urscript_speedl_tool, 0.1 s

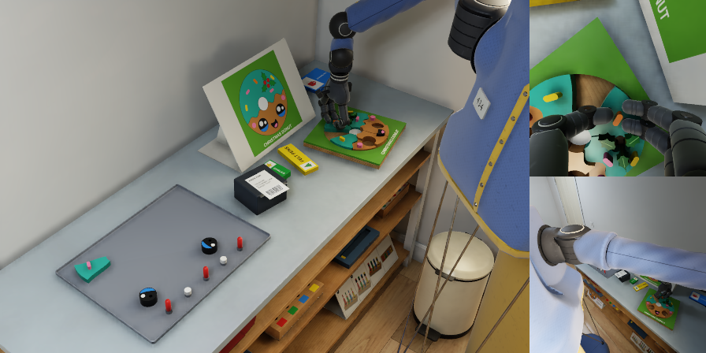R 252 1241 1838, -1 100 2, -41 -3 91, 12, tips 0 -18 159, 15 15 159, -15 17 160. Camera 1276, 1 63 78, 100 -1 0

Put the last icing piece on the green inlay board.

speedl(in_tool([0.000, 0.002, -0.050, 0.00, 0.00, 0.00]), a=5)
rq_move(235)
set_thumb([0.000, 0.000, 0.000])
set_index([0.000, 0.000, 0.000])
set_middle([0.000, 0.000, 0.000])
